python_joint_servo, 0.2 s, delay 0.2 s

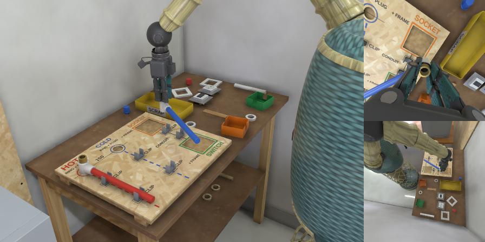R joints 139 10 18 105 -31 -42 19, 733 -146 160, 0 -1 -100, 21 -98 1, 22. Torso joints 615. Base. Camera 10 809 739, 48 -72 -50, -84 -54 -3
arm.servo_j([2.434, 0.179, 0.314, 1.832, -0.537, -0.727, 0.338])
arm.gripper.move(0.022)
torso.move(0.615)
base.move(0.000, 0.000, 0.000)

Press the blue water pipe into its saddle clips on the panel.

arm.servo_j([2.361, 0.102, 0.455, 1.729, -0.558, -0.787, 0.227])
arm.gripper.move(0.001)
